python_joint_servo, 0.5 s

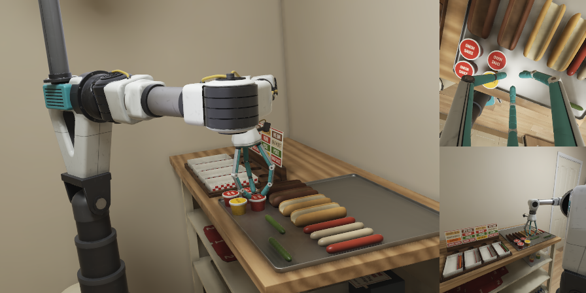R joints 101 94 -102 130 -96 85 -18, 326 -363 80, 9 -2 -100, -59 -81 -4, 33, tips 0 -23 199, 20 12 200, -20 11 199. Torso joints 387. Base. Camera -560 -1188 504, 66 71 -23, 71 -69 -10
arm.servo_j([1.756, 1.640, -1.786, 2.266, -1.684, 1.480, -0.309])
arm.gripper.move(0.033)
arm.move_thumb(0.000, -0.023, 0.199)
arm.move_index(0.020, 0.012, 0.200)
arm.move_middle(-0.020, 0.011, 0.199)
torso.move(0.387)
base.move(0.000, 0.000, 0.000)

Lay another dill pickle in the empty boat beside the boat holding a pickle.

arm.servo_j([1.762, 1.942, -1.766, 2.214, -1.654, 1.550, -1.082])
arm.gripper.move(0.034)
arm.move_index(0.021, 0.012, 0.200)
